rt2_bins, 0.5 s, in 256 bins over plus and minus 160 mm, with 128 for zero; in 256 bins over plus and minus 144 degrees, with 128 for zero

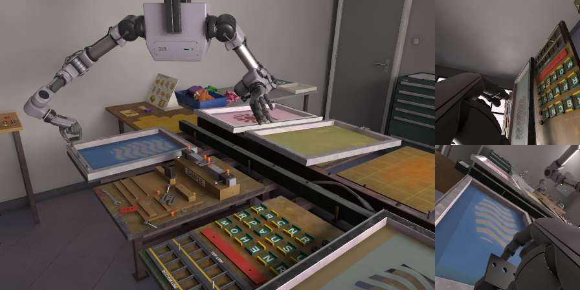R 233 -481 107, -7 17 -98, -38 91 19, 24, tips 15 19 124, 23 70 126, 5 45 63, -12 42 56, -28 40 51. L 427 413 282, 42 53 -74, -90 36 -26, 96, tips 15 12 123, 26 -105 124, 5 -106 125, -16 -106 122, -40 -102 103. Base. Camera 1679 346 668, -93 -9 -36, -10 100 0

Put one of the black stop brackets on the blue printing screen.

0 81 83 121 126 126 134 232 128 128 128 128 128 128 128 128 128 128 128 128 128 128 128 128 128 128 128 128 128 0 128 128 128 128 128 128 128 128 128 128 128 128 128 128 128 128 128 128
